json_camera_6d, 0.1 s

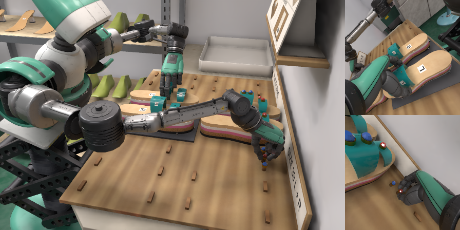R 269 117 870, 5 86 51, 99 -11 9, 8, tips 14 35 124, 24 59 125, 6 58 124, -10 40 61, -21 39 55. L -18 -89 1100, -1 86 51, 19 -50 84, 69, tips 15 -5 124, 24 -89 125, 6 -89 125, -10 -41 63, -21 -39 57. Base. Camera 581, 0 -86 -51
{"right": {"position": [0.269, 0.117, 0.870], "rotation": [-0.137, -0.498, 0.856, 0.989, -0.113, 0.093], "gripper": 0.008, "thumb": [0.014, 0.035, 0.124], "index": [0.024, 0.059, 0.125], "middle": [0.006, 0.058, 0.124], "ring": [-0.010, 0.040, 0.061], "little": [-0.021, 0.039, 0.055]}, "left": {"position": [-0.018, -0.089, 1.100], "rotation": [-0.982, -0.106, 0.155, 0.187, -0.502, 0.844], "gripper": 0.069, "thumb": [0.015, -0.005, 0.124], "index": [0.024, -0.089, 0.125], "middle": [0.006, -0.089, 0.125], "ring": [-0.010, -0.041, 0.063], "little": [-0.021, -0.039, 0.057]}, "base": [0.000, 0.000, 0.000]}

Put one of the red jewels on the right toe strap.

{"right": {"position": [0.269, 0.110, 0.865], "rotation": [-0.137, -0.498, 0.856, 0.989, -0.113, 0.093], "gripper": 0.000, "thumb": [0.016, 0.045, 0.121], "index": [0.023, 0.054, 0.124], "middle": [0.006, 0.054, 0.123], "ring": [-0.010, 0.040, 0.058], "little": [-0.021, 0.039, 0.053]}, "left": {"position": [-0.017, -0.097, 1.095], "rotation": [-0.982, -0.106, 0.155, 0.187, -0.502, 0.844], "gripper": 0.069, "thumb": [0.015, -0.005, 0.124], "index": [0.024, -0.089, 0.125], "middle": [0.006, -0.089, 0.125], "ring": [-0.010, -0.041, 0.064], "little": [-0.021, -0.039, 0.058]}, "base": [0.000, 0.000, 0.000]}
